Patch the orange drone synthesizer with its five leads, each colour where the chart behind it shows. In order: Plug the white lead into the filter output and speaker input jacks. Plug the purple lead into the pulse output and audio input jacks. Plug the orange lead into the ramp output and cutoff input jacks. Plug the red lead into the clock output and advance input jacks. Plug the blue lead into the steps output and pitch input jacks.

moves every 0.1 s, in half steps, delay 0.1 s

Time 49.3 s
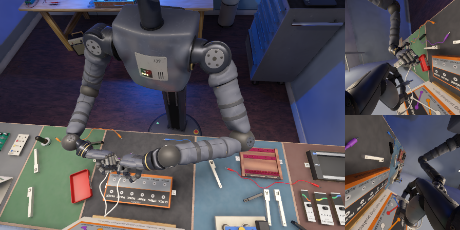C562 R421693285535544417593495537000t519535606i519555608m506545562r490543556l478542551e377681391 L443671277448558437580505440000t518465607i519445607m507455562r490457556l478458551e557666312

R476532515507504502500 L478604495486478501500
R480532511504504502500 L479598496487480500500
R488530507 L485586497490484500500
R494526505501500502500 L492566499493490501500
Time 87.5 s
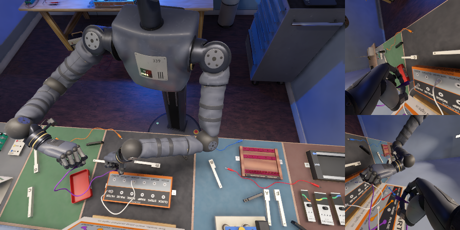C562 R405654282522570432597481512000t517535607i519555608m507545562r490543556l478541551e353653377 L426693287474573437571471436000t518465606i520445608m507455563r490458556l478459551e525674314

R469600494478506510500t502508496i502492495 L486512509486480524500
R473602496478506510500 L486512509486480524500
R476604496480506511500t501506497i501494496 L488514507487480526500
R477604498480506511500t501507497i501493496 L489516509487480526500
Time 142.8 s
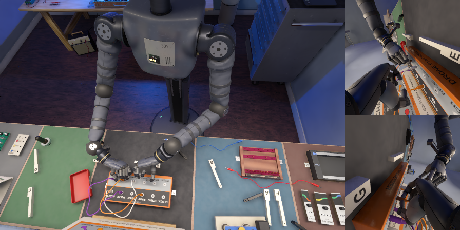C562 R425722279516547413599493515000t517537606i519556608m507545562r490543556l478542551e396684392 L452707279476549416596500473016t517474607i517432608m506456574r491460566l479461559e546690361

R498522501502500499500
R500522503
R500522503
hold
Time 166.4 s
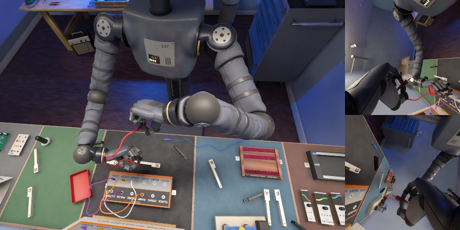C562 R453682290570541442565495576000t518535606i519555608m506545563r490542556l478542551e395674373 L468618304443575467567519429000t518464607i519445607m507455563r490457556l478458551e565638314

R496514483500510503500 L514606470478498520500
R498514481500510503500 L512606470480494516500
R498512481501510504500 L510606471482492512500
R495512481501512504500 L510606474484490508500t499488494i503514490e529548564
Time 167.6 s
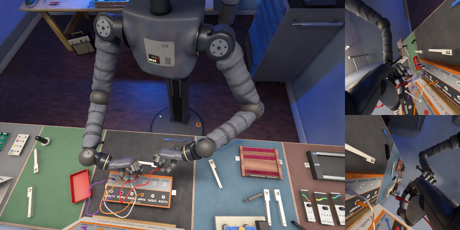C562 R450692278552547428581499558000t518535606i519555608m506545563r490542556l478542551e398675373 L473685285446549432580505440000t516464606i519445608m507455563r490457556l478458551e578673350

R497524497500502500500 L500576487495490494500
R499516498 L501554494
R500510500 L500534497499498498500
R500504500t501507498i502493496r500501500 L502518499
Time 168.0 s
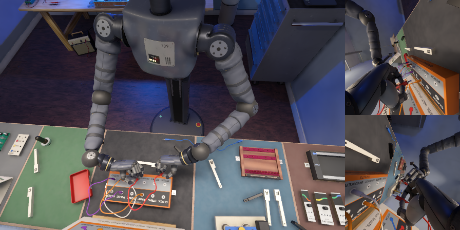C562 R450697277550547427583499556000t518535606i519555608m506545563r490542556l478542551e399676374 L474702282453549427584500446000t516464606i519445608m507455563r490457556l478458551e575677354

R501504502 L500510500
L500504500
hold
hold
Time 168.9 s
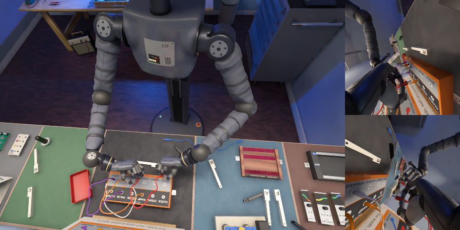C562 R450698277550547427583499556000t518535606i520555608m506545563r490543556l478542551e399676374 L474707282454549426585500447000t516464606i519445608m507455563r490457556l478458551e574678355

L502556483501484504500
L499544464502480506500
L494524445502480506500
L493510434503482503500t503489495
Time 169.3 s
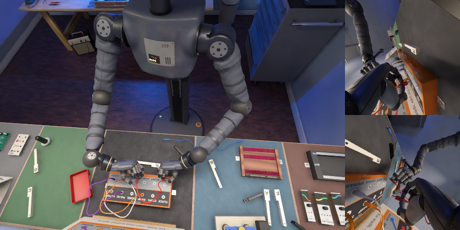C562 R450698277550547427583499556000t518535606i520555608m506545563r490543556l478542551e399676374 L475717277461548422590504457000t516464606i519445608m507455563r490457556l478458551e570682358

L493502434503484503500
L494498438501488502500
L495498450
L498498466
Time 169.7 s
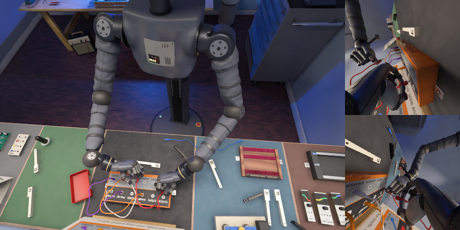C562 R450698277550547427583499556000t518535606i520555608m506545563r490543556l478542551e399676374 L473719263469549418594507468000t517464606i519445608m507455563r490457556l478458551e561683352

L498500478
L498500488
L499500496
hold
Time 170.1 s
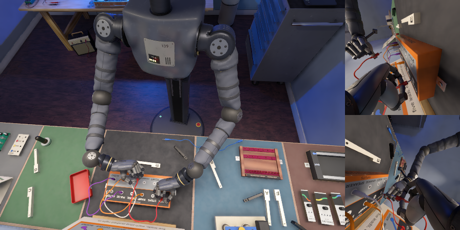C562 R450698277550547427583499556000t518535606i520555608m506545563r490543556l478542551e399676374 L473719258469549418595506468000t517464606i519445608m507455563r490457556l478458551e558682349

L500500500
hold
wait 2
L499502498499502498500
L499506498497502497500
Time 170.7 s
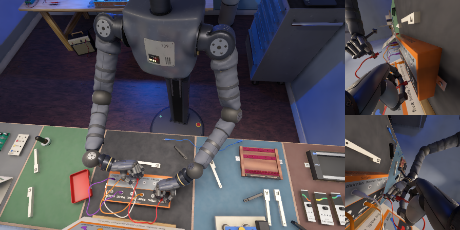C562 R450698277550547427583499556000t518535606i520555608m506545563r490543556l478542551e399676374 L473719257469549418595506468000t517464606i519445608m507455563r490457556l478458551e558682349

L499508498
L501508502
L502504506
L504502512
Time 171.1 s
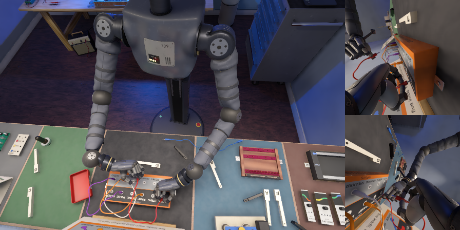C562 R450698277550547427583499556000t518535606i520555608m506545563r490543556l478542551e399676374 L472720257469548418594505467000t517464606i519445608m507455563r490457556l478458551e557682348

Rt502507497i500492495 L506502513
L504504512
L505504509
hold
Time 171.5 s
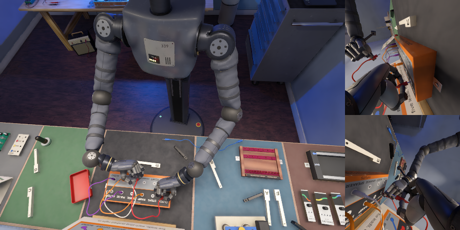C562 R450698277550547427583499556000t519535606i519555608m506545563r490543556l478542551e399676374 L473720259469548418594505467000t517464606i519445608m507455563r490457556l478458551e559682350

hold
hold
hold
L503506503t503486493i503516488
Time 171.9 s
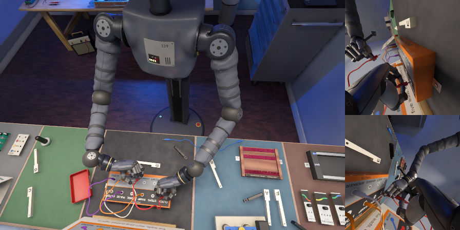C562 R450698277550547427583499556000t519535606i519555608m506545563r490543556l478542551e399676374 L473720260469548418594505467000t517464607i519445608m507455563r490457556l478458551e559682350

L503512503501500502500t504482489i504519484
L503514503503500503500t504481489
L503516503501500504500
L503516503501500504500
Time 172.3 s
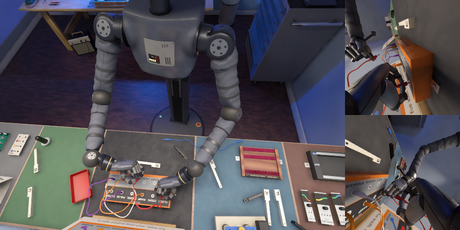C562 R450698277550547427583499556000t519535606i519555608m506545563r490543556l478542551e399676374 L473721260469548418594506467000t517464606i519445608m507455563r490457556l478458551e558683351

L504520502502500506500
L504522502
L503524503503502503500
L503524503
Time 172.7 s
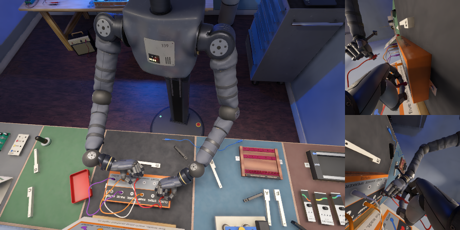C562 R450698277550547427583500556000t519535606i519555608m506545563r490543556l478542551e399676374 L474722260466547418594510467000t516464606i519444607m507455563r490457556l478458551e556684352

L503520500501500502500
L504522502
hold
R499502496
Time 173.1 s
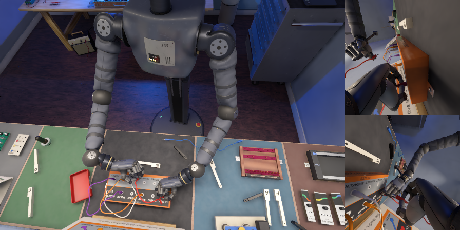C562 R450698278550547427583500556000t519535606i519555608m506545563r490543556l478542551e399676374 L474723260465546418594512467000t515464606i519444607m507455563r490457556l478458551e555685353

Lt505480487i504519487
hold
hold
L500510503501500492500
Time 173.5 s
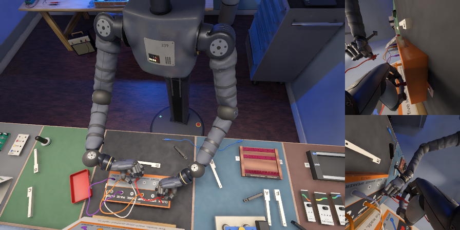C562 R450698277550547427583500556000t519535606i519555608m506545563r490543556l478542551e399676374 L474724260465546418594512467000t514463605i519444608m507455563r490457556l478458551e555685353

Rt500507497 L498498501500500484500
L498496501500500487500
L498496501
hold
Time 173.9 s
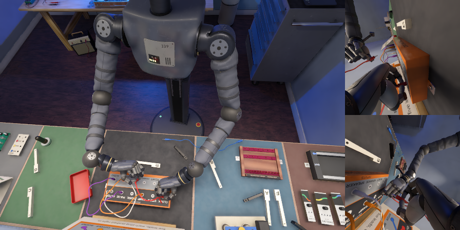C562 R450698277550547427583499556000t519535606i519555608m506545563r490543556l478542551e399676374 L474723260469549418594505467000t515463606i519444608m507455563r490457556l478458551e558683351

hold
hold
L500500500
L501502502t503485491i503515490
Lt501495497i501506497
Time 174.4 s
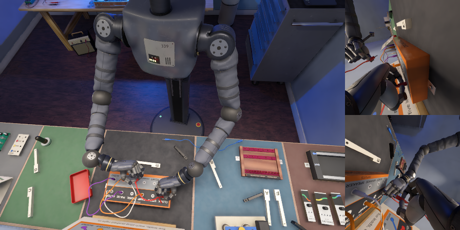C562 R450698277550547427583499556000t519535606i519555608m506545563r490543556l478542551e399676374 L473723260469548418594505467000t516463606i519444608m507455563r490457556l478458551e558683351

L501500502t500501500i500499500
Lt500502500i500498500
L501498502t501500500i500499500
L506490513t500501500i500499500
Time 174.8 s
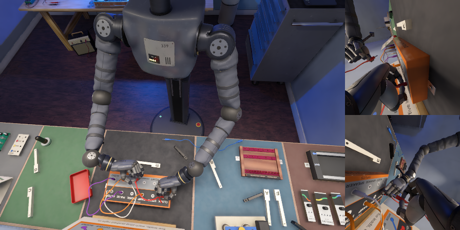C562 R450698277550547427583499556000t519535606i519555608m506545563r490543556l478542551e399676374 L474723260469548418594505467001t515465606i519443608m507455563r490457556l478458551e558683351

R501500502500502500500 L511478530502500499500t500506501i499493499m500500502r500501501l500501501
R505506516501510502500 L516468549506496498500t500510500i498489499m500501506r500500503l500500503
R511514530501518502500 L519464559510492497500t501508500i499491500r500502506l500501504
R513518536501524502500 L520464556512490496500m500500506r500501503l501503504
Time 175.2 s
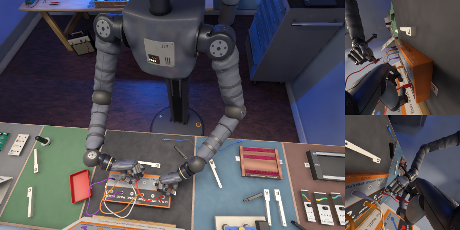C562 R450699278547547426584499554000t519535606i519555608m506545563r490543556l478542551e399677376 L476719266471550419595504468010t516471607i518436607m507456565r490458557l478459552e565682354

R512516534500524500500 L515470544512490496500i500499500m500500506r500503504l501502504
R510514525500518500500 L504480520510492497500t501500500r500502503l501501504
R505510516500512500500 L493490498m500500503r500501503
R505506509500508500500 L490496490503498500500r500500502
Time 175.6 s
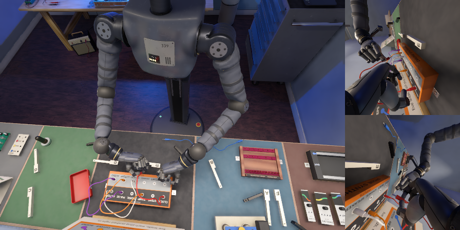C562 R453702285535548419592500539000t519535606i519555608m506545563r490543556l478542551e399684388 L479713275477558421597504475016t517475606i517432608m507456573r490460563l479461558e568684361

R504504505t499506497 Ll500500501
L499500498r500499502
hold
R501500502
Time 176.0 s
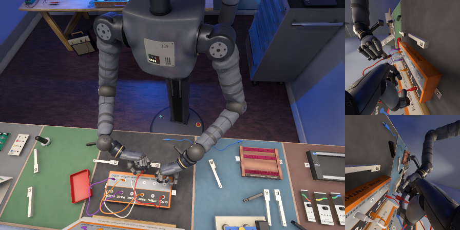C562 R453703286532548418593500536000t518535606i519555608m506545563r490543556l478542551e400685390 L478713274478559422597504476015t517474606i517432608m507456574r490460565l479461559e566684360

hold
hold
hold
R499518498500506500500
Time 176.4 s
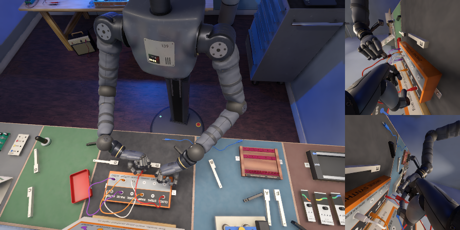C562 R453703286532548418593500536000t518535606i519555608m506545563r490543556l478542551e400685391 L478713274478558422597504476015t517474606i517432608m507456574r490459566l479461560e566684360

R498540494502514499500
R497556484502522499500
R497560474500526500500
R498546463500522500500e515502490
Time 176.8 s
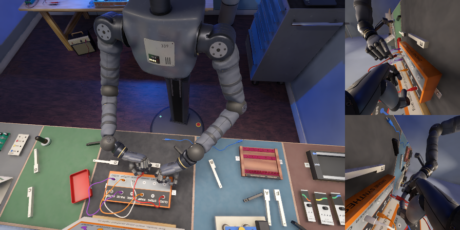C562 R453711284524549416596499527000t518535606i519555608m506545563r490543556l478542551e403687393 L478713274478558422597504476015t517474606i517432608m507456574r490459566l479461560e566684360

R496524457499516498500e499490473
R495506463
R497502477500502500500
R498498488
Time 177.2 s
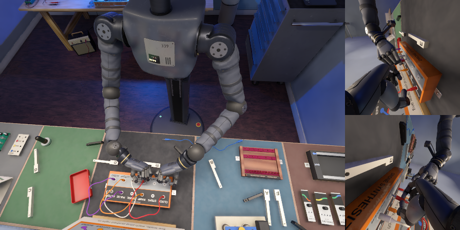C562 R452717276514548414599498516000t518535606i519555608m506545563r490543556l478542551e405686388 L478713274478558422597504476015t517474606i517432608m507456574r490459566l479461560e566684360

R499498496
R500498497
Re489496496
R499500498t501508496i502492496
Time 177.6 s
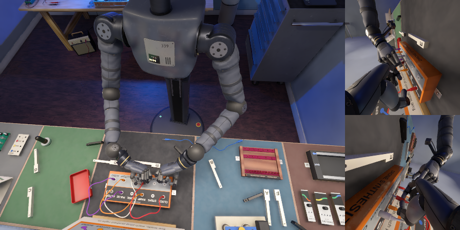C562 R451717274514548414599498515000t517535606i519555608m506545563r490543556l478542551e405685387 L478713274478558422597504476015t517474606i517432608m507456574r490459566l479461560e566684360

hold
hold
L500498500
hold
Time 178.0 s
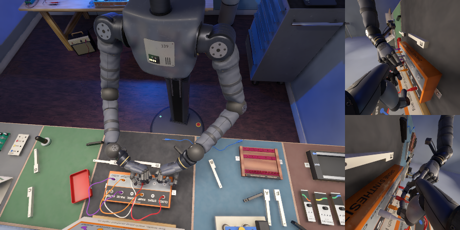C562 R451717274514548414599499515000t518535606i520555608m506545563r490543556l478542551e404685386 L478713274478559422597504476015t517474606i517432608m507456574r490459566l479461560e566685360

hold
hold
R502504499502504493500
R500508497503508485500
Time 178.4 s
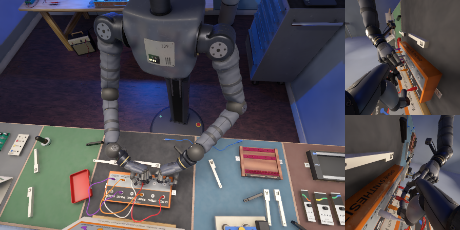C562 R451717274514548414599499515000t518535606i520555608m506545563r490543556l478542551e404685386 L478713274478559422597504476015t517474606i517432608m507456574r490459566l479461560e566685360

R500510497
R500508500500502497500
R499504506
R497502513
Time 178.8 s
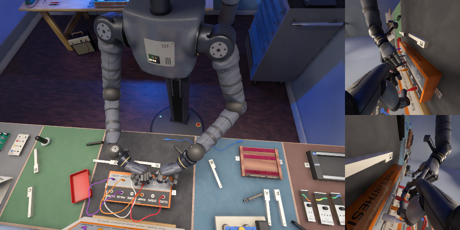C562 R451719273514549414599492512000t518535606i520555608m506545563r490543556l478542551e406686387 L478713274478558422597504476015t517474606i517432608m507456574r490459566l479461560e566685360

R497502515
R497502515
hold
R498502504
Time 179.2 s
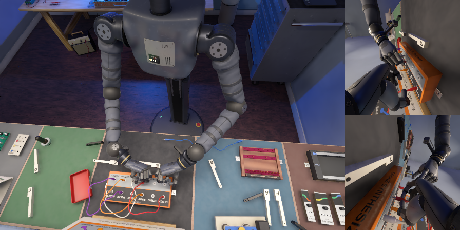C562 R451719276514548414599492512000t517535606i520555608m506545563r490543556l478542551e405686389 L478713274478558422597504476015t517474606i517432608m507456574r490459566l479461560e566685360

hold
hold
hold
R498506501499500498500t502510495i501489494
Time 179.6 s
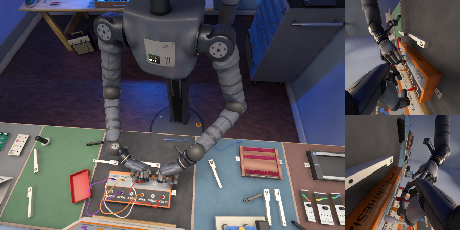C562 R451719276514549414599492512000t517535606i520555609m506545563r490543556l478542551e405687390 L478713274478558422597504476015t517474606i517432608m507456574r490459566l479461560e566685360

R498510501500500497500t503517491i502484489m500500501r500500501l501500501
R498514501500500497500t503521487i502480485
R497514500499500496500t504521487i502480484r500501500
R500512500498500494500i504479484m500500499l500500499 L499500498502500499500
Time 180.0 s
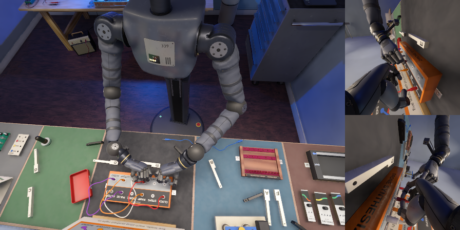C562 R451721277515548414599490511000t516536606i519556609m506545564r490543557l478542552e406687390 L478712274478558422597504476015t517474606i517432608m507456574r490459566l479461560e566685360

R500516500501500494500 L500500500
R500518500501500494500r500500499
R500518500
R500522500502500499500
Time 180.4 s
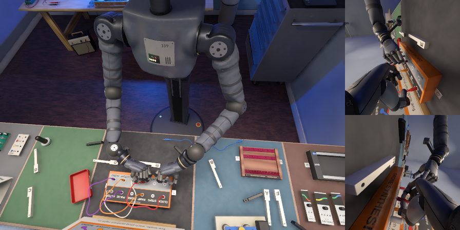C562 R450722277517546413598486512000t515536606i519556609m506545563r490543556l478542551e408687390 L478712274478559422597504476015t517474606i517432608m507456574r490459566l479461560e566684360

R500516500
R500516500502500499500
R500518500502500499500
hold
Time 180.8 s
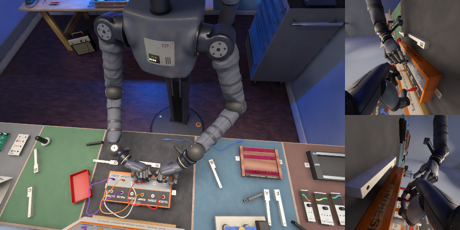C562 R450723277517546413598485511000t514536605i518556609m506545563r490543556l478542551e408687390 L478712274478559422597504476015t517474606i517432608m507456574r490459566l479461560e566684360

hold
R502510499503500507500
R503502500503500513500
R504498499502500512500
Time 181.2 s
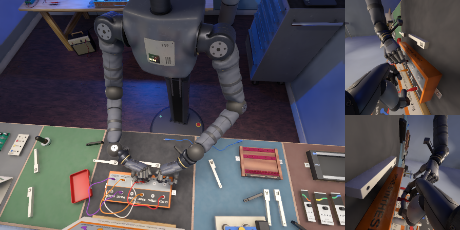C562 R450723277516547413598486511000t514537605i518556609m506545563r490543556l478542551e408687390 L478712274478559422597504476015t517474606i517432608m507456574r490459566l479461560e566685360

R502498499
R502498499i505478483
L500500500
R502498499
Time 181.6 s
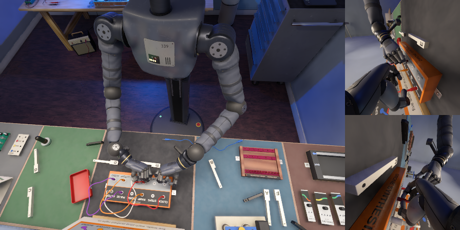C562 R451723277514549414599491511000t515536606i519555609m506545563r490543556l478542551e406687390 L478713274478559422597504476015t517474606i517432608m507456574r490459566l479461560e566685360

hold
L500498500
R502502499 L504490505501500502500
R502504499499500498500t504516491i504483487 L509480508503498500500
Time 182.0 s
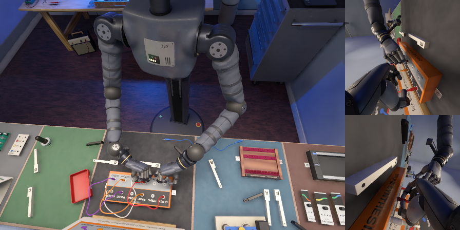C562 R451723277514548414599491511000t515536606i519555609m506545563r490543556l478542551e406687390 L478712274478559422597504476015t517474606i517432608m507456574r490459566l479461560e566685360

Rt501506497i501493496 L514470511507496499500
R502502499t500499500i500501500 L516462513510496500500
Rt500498500i500502500 L516460513510496500500e505498503
R500500503t500499500i500501500 L516460513512496498500e504498502
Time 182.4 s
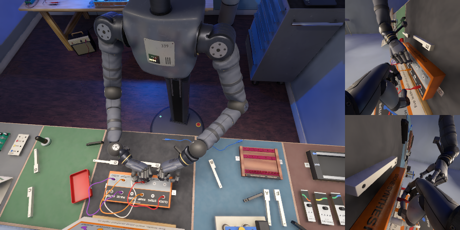C562 R451723277514548413599491511000t515535606i519556609m506545563r490543556l478542551e407687390 L481705277480563425598505479015t517474606i517432608m507456574r490459566l479461560e568684361

R495488519t500498500i500502500 L516460513513496500500
R490472542501500502500t501493502i499509500m500500502r500499501l500499501 L516460513513494500500
R481454559507506499500t501490500i499512499m500499506r500500503 L514458514513494500500
R475442567513514497500t502494500i499509499m500498507r500499505l500499504 L514458514513496500500
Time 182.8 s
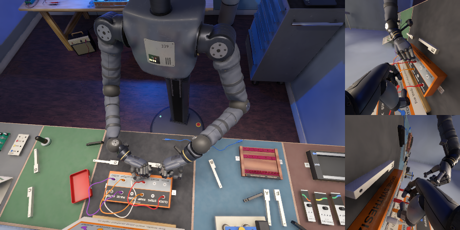C562 R449719283514549414599491511008t515530607i518562609m506545564r490543557l478541551e404688394 L484697280483570431598507483015t517474606i517432608m507456574r490459566l479461560e569683361

R466434563517518496500m500499507r500499503l501497505 L514458514513496500500
R462430554522520495500m500500505r500498506l501499506 L516460513513494500500
R457428542523522494500m500501504 L516460513514494499500
R455428534525524495500r500499504l500501503 L516458513514494499500e499494483
